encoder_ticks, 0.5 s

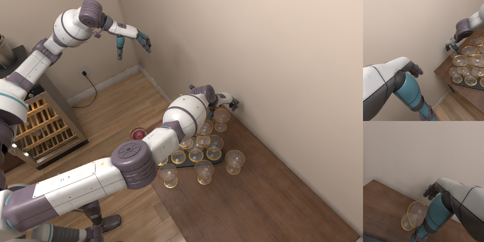R joints 111 -1 -114 48 -103 45 -129, 957 156 130, 0 0 -100, 98 20 0, 111, tips 21 -9 153, 30 123 154, 5 122 155. L joints 62 71 -13 118 69 -91 31, 620 445 406, 0 0 -100, -100 0 0, 119, tips 21 13 152, 30 -130 154, 6 -130 154. Torso joints 496. Camera 644 -530 1123, 8 58 -81, 95 -29 -11
3310,2039,751,2600,873,2555,584,111,21,-9,153,30,123,154,5,122,155,2748,2860,1901,3392,2838,1011,2396,119,21,13,152,30,-130,154,6,-130,154,496

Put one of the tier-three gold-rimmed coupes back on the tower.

3297,2035,747,2588,866,2545,586,110,21,-7,153,30,123,154,5,123,154,2748,2860,1901,3391,2838,1011,2396,119,21,13,152,30,-130,154,6,-130,154,496
